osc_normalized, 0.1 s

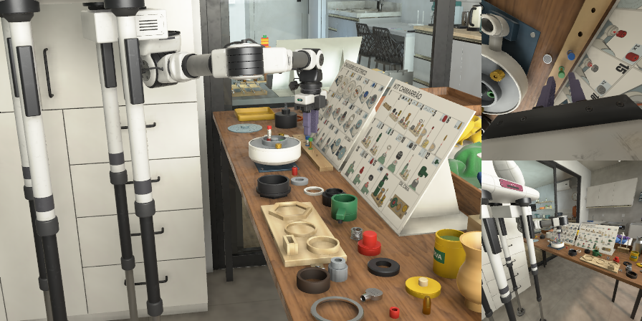R 671 -155 76, 0 0 -100, 93 38 0, 26. Base. Camera -273 -1662 527, 40 87 -29, 90 -43 -3

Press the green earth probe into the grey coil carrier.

[0.000, 0.000, 0.000, 0.000, 0.000, 0.000, 0.52, 0.000, 0.000, 0.000]
